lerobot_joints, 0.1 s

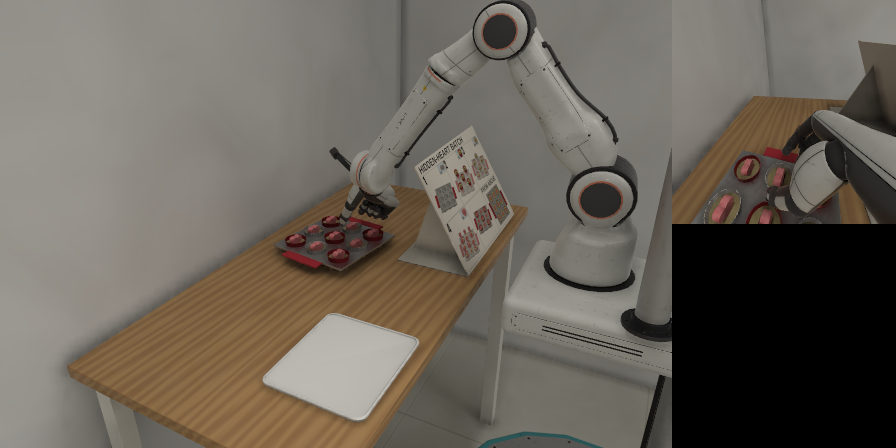R joints -4 29 115 114 -52 14, 681 -119 947, 57 -9 -82, -15 -99 0, 39, tips 21 25 177, 21 110 178, 9 62 100, -14 58 90, -31 55 81. Torso joints 581. Base. Camera -13 1084 1558, 48 -77 -42, -86 -51 -4
{"j1.pos": -4.4, "j2.pos": 29.2, "j3.pos": 115.1, "j4.pos": 114.2, "j5.pos": -52.0, "j6.pos": 13.9, "grip.pos": 29, "thumb_x.pos": 21.0, "thumb_y.pos": 25.3, "thumb_z.pos": 176.8, "index_x.pos": 20.9, "index_y.pos": 109.8, "index_z.pos": 178.0, "middle_x.pos": 9.4, "middle_y.pos": 62.2, "middle_z.pos": 100.4, "ring_x.pos": -14.1, "ring_y.pos": 57.9, "ring_z.pos": 90.0, "little_x.pos": -30.6, "little_y.pos": 55.5, "little_z.pos": 81.4, "t1.pos": 580.6, "forward.pos": 0.0, "left.pos": 0.0, "turn_left.pos": 0.0}

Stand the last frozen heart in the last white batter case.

{"j1.pos": -4.5, "j2.pos": 24.9, "j3.pos": 112.9, "j4.pos": 121.4, "j5.pos": -54.3, "j6.pos": 5.7, "grip.pos": 33, "thumb_x.pos": 21.1, "thumb_y.pos": 21.3, "thumb_z.pos": 176.7, "index_x.pos": 21.2, "index_y.pos": 112.5, "index_z.pos": 178.0, "middle_x.pos": 8.5, "middle_y.pos": 62.2, "middle_z.pos": 104.7, "ring_x.pos": -14.1, "ring_y.pos": 57.7, "ring_z.pos": 92.9, "little_x.pos": -29.7, "little_y.pos": 55.1, "little_z.pos": 83.8, "t1.pos": 580.7, "forward.pos": 0.0, "left.pos": 0.0, "turn_left.pos": 0.0}
